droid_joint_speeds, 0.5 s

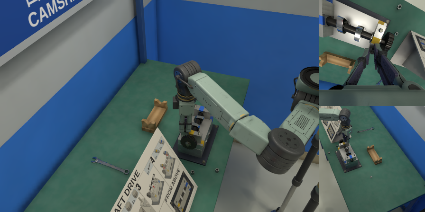R joints -80 101 77 112 74 98 125, 634 165 150, 0 -1 -100, -35 94 -1, 11. Torso joints 619. Base. Camera 418 909 945, 29 -68 -67, -93 -37 -3

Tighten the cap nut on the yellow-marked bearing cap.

[0.02, -0.06, -0.04, 0.00, 0.05, 0.07, 0.87, 0.78, 0.001, 0.000, 0.000, 0.000]
